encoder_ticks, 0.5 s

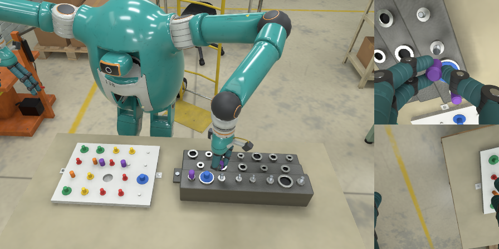R joints 95 93 -61 127 113 -95 -32, 340 -285 276, 0 0 -100, 0 100 0, 126, tips 0 -75 146, 12 74 147, -12 74 147. L joints 113 94 -112 103 -74 74 10, 419 431 162, -4 2 -100, 97 -26 -4, 6, tips 0 12 145, 12 -12 147, -12 -10 146. Torso joints 470. Base. Camera 960 456 830, -71 -17 -69, -23 97 0
3131,3111,1356,3498,3330,968,1689,126,0,-75,146,12,74,147,-12,74,147,3329,3120,774,3220,1204,2887,2160,6,0,12,145,12,-12,147,-12,-10,146,470,0,0,2048

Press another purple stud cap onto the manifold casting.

3131,3111,1355,3497,3330,968,1689,126,0,-75,146,12,74,147,-12,74,147,3313,3110,770,3203,1200,2879,2149,0,0,-2,138,12,1,141,-12,0,142,470,0,0,2048
